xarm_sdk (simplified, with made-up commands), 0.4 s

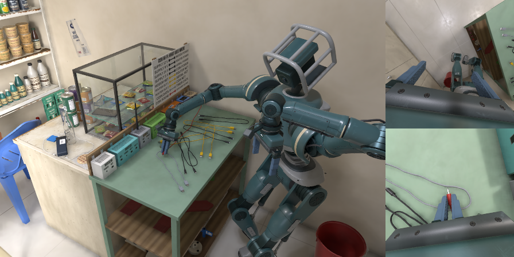R 530 -338 814, 31 30 -90, 69 -72 -1, 10. L 307 281 1174, 0 0 -100, 0 -100 0, 110. Base. Camera 770 980 1800, -25 -81 -53, -96 28 2
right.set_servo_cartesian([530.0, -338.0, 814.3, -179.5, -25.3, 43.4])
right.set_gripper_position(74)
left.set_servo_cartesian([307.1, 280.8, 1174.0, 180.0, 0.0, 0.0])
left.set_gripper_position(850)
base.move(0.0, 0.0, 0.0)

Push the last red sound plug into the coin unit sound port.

right.set_servo_cartesian([510.6, -365.6, 862.0, -179.7, -25.1, 37.6])
right.set_gripper_position(0)
left.set_servo_cartesian([307.3, 280.7, 1174.1, 180.0, 0.0, -0.1])
base.move(0.1, -0.2, 0.0)
